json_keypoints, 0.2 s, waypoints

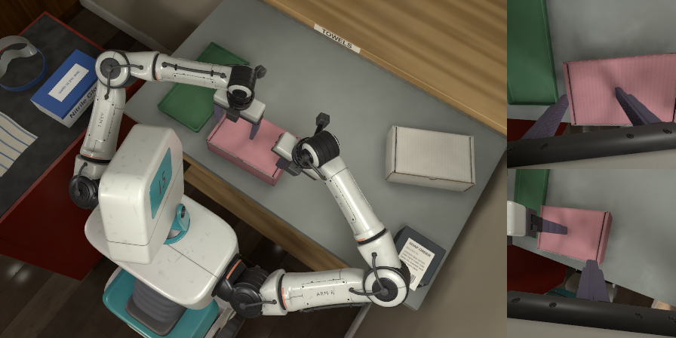R 369 -131 159, 9 35 -93, 5 -94 -35, 0. L 425 53 89, 0 11 -99, 8 -99 -11, 99. Base. Camera -35 -298 1204, 31 20 -93, 53 -85 0
{"right": {"points": [357.8, -173.1, 271.3, 368.1, -122.0, 162.8, 369.1, -140.7, 155.9]}, "left": {"points": [425.1, 38.9, 208.4, 430.2, -6.6, 82.4, 420.4, 111.7, 96.0]}, "base": [0.0, 0.0, 0.000]}

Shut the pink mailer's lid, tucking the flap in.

{"right": {"points": [357.5, -172.1, 271.0, 368.1, -119.3, 163.1, 369.3, -142.1, 154.8]}, "left": {"points": [424.7, 39.2, 199.2, 429.3, -5.5, 72.8, 419.9, 112.8, 87.2]}, "base": [0.0, -0.1, 0.000]}
